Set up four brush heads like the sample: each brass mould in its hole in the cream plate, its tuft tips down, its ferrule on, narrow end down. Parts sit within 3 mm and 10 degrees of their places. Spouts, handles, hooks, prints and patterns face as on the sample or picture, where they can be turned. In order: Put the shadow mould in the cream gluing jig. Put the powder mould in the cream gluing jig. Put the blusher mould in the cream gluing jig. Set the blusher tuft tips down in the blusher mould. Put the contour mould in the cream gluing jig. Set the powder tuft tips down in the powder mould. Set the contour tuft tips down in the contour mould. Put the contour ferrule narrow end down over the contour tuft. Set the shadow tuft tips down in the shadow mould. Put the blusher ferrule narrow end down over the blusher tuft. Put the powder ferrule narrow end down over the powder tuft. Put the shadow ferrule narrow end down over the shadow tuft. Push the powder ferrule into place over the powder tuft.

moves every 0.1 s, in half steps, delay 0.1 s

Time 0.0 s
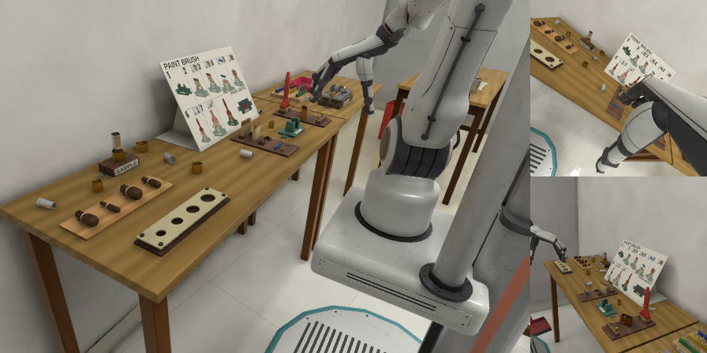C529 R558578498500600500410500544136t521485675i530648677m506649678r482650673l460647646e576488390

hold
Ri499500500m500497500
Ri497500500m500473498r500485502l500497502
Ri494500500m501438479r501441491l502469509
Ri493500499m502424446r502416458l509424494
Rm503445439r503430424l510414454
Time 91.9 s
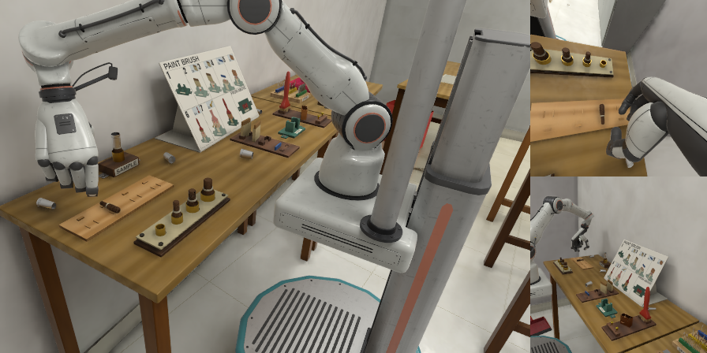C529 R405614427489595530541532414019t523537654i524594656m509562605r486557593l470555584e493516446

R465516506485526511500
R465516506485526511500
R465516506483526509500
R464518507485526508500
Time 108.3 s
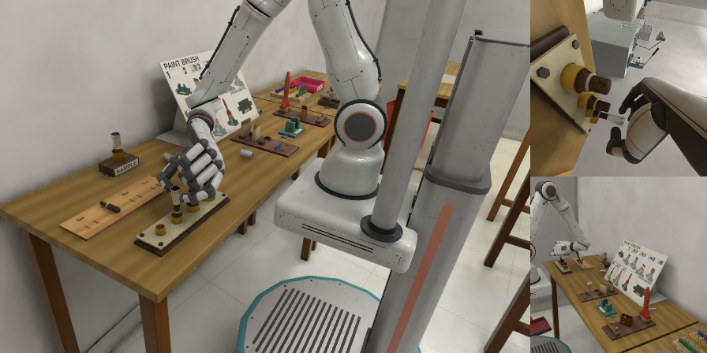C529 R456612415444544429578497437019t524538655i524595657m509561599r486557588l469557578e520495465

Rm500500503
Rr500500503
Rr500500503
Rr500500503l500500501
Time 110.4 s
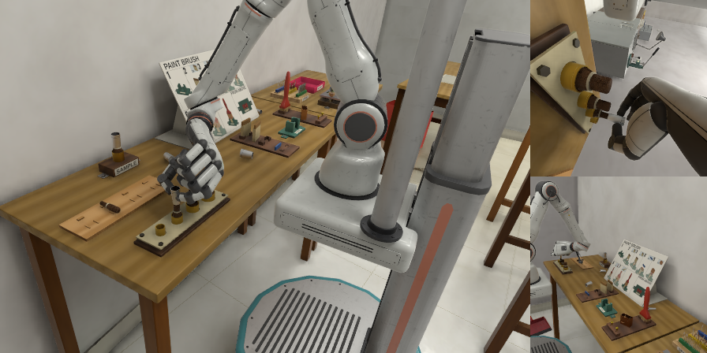C529 R456612415444544429578497437005t524546654i526585657m509562605r486557594l470556585e520495464

Ri502489495m500500495r500500496l501501496
Rt501512495m500500496r500500496l501501496
Rt502511496i502490496m500500496r500500496
Rt501510496i501491496m500500496r500501496l500501497
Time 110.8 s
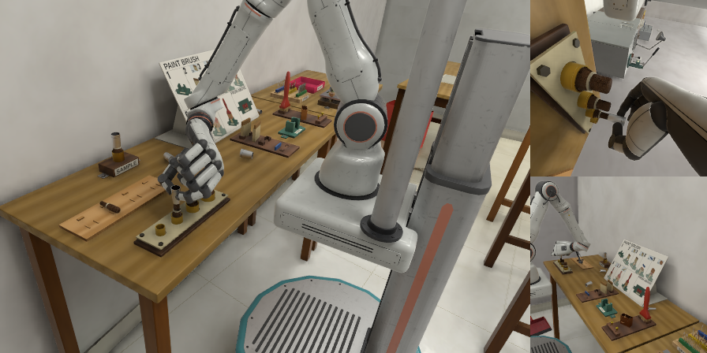C529 R456612415444544429578497437003t524548654i526582656m509562598r486557588l470557579e520495464

Rt502511496i502490495m500500496r500501496l500501497
Rt501512495i502488494m500500496r499501496l500501497
Rt501513495m500500496r499501496l500501497
R501504501m500501497l500501497
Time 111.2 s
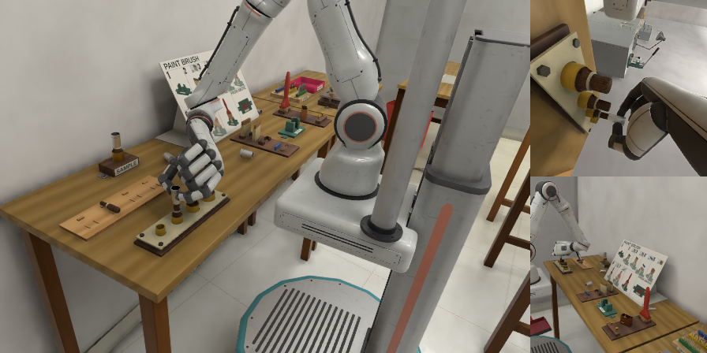C529 R456612415444544429578497437003t524548654i526583656m509562593r486558583l470558575e520495465

R501508501t502513495m500501497r500502498l500501498
R501512501499500501500
R503514500497500503500
R501516501496500504500m500501500r499502499
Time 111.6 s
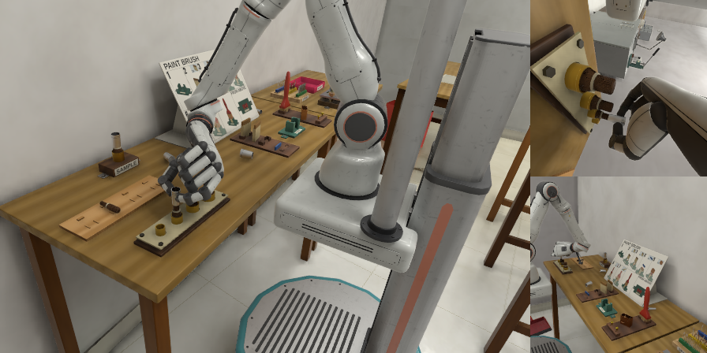C529 R456613415444543429578498437003t523548654i526583656m509563589r486559580l469559573e518496465

R501516501
R501512501497500503500
R501508501
hold
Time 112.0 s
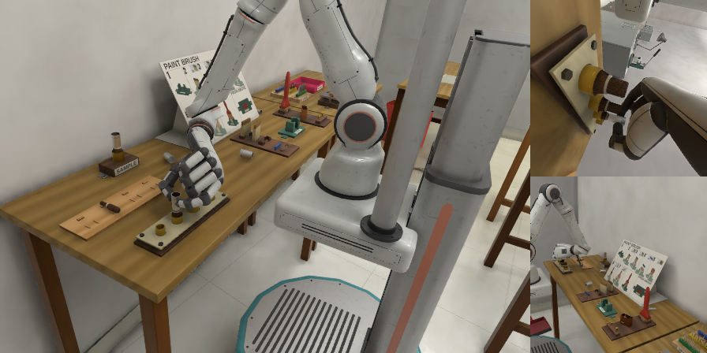C529 R456616415443540428578498437004t524548654i526583656m509564589r485561580l469559572e515498466

hold
hold
Rt501507498i501493498
R503498500t499500500i500499500
R503496500t500499500i500501500
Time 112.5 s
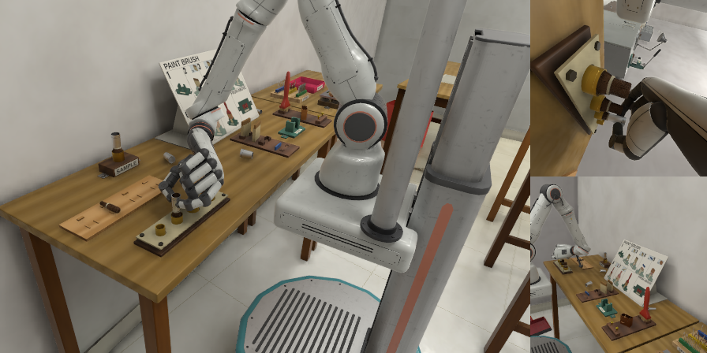C529 R456617415443540428578498437004t524548654i526583656m509564589r485561580l469559572e515498467

R500494500t500498499i500501499
R496486499500502497500t501498499i500502499
R491480495500504494500t501498499i500502499
R485480489502508489500t500492501i499510500m500499506r500500504l501498504
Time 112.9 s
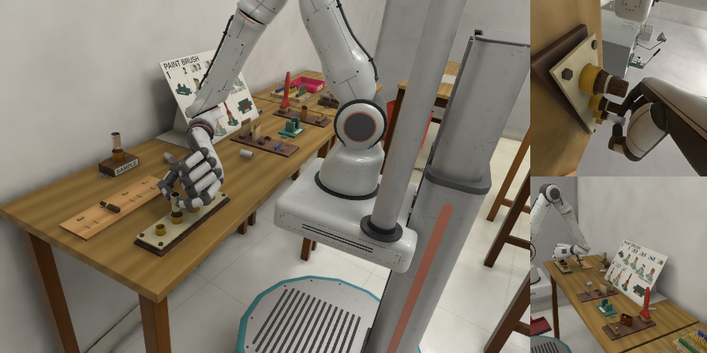C529 R455616415443541429577497437008t524545654i525585656m509564589r485561580l469559572e516497466

R480482487505514480500i499510500m500498510r500499506l500498504
R475484486504518474500t500495501m500498511r501495507l501498508
R472486486506520473500m500500508r500498507l501498506
R470488486506520473500m500500506r500501505l500500504
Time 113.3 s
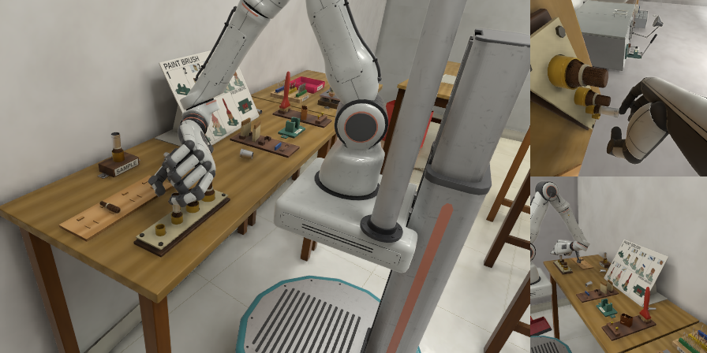C529 R451612412443551436570489429019t524538655i524595656m509562599r486559585l469557577e519495463

R470488489506520473500r500501505l500500502
R469492493504520471500r500500503l501500503
R469496496504520471500m500500501l501500502
R467500500506520473500r500499502l501500502
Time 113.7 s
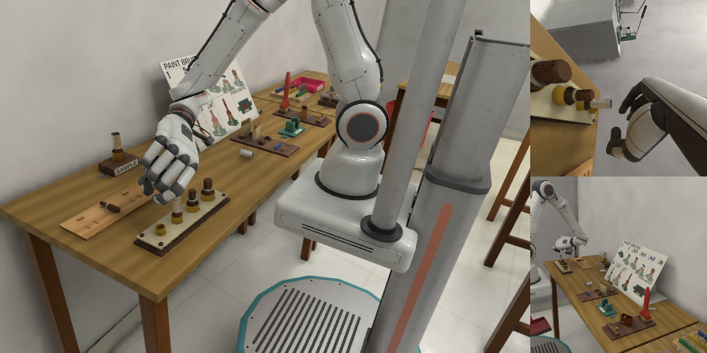C529 R444611410447567447554479419019t524538655i524596656m509561605r486558592l469556582e521494460

R469502504506520473500t500503500i500498500l500499501
R472504510506520473500t500502500i500499500
R474506514506520473500t500505498i500495498m500500497r500500497l500500498
R477508517506520473500t500499500i499500500m500500501r499500500l501500500
